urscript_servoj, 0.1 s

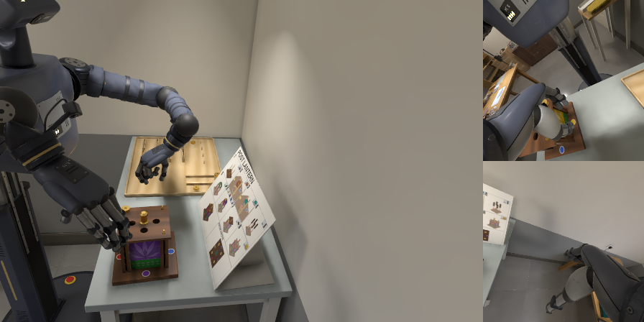R joints 95 95 -63 126 82 -90 45, 400 -420 417, 0 0 -100, 97 -26 0, 96, tips 15 -12 123, 21 106 124, 4 106 125, -13 107 122, -28 104 102. L joints 72 27 -78 100 112 -93 -84, 379 45 208, 0 0 -100, 92 38 0, 35, tips 15 -22 124, 24 -71 125, 6 -72 125, -10 -40 66, -21 -39 60. Torso joints 765. Base. Camera 614 -836 817, 5 87 -50, 99 1 11
servoj([1.6503, 1.6589, -1.0980, 2.2067, 1.4316, -1.5639, 0.7786]) # right
rq_move(0) # right
set_thumb([0.015, -0.012, 0.123]) # right
set_index([0.021, 0.106, 0.124]) # right
set_middle([0.004, 0.106, 0.125]) # right
set_ring([-0.013, 0.107, 0.122]) # right
set_little([-0.028, 0.104, 0.102]) # right
servoj([1.2604, 0.4651, -1.3697, 1.7367, 1.9558, -1.6209, -1.4710]) # left
rq_move(163) # left
set_thumb([0.015, -0.022, 0.124]) # left
set_index([0.024, -0.071, 0.125]) # left
set_middle([0.006, -0.072, 0.125]) # left
set_ring([-0.010, -0.040, 0.066]) # left
set_little([-0.021, -0.039, 0.060]) # left
set_torso([0.765])
set_base([0.000, 0.000, 0.0000])

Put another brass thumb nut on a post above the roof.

servoj([1.6521, 1.6557, -1.0954, 2.2053, 1.4322, -1.5689, 0.7788]) # right
servoj([1.2493, 0.5705, -1.3662, 1.7041, 1.9527, -1.6483, -1.5619]) # left
set_little([-0.021, -0.039, 0.059]) # left
set_torso([0.764])
set_base([0.000, 0.000, -0.0001])
